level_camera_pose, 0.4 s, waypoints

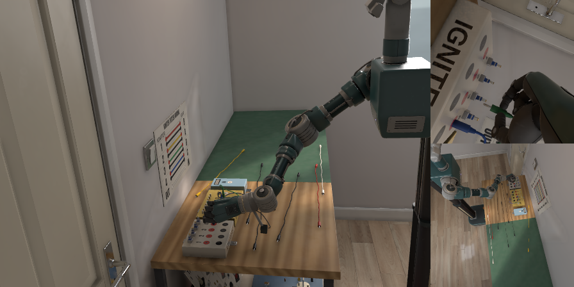R -89 749 1327, -66 32 68, -72 -2 -69, 0, tips 19 35 107, 19 56 108, 7 44 64, -10 43 57, -22 41 52. Base. Camera 851, -3 34 94, 100 8 0
R478687582434532568428498431000t500500500i500500500m500500500r500500500l500500500 B500500500

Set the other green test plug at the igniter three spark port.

R478691582434531568428499431000t501503499i501497498l501500501
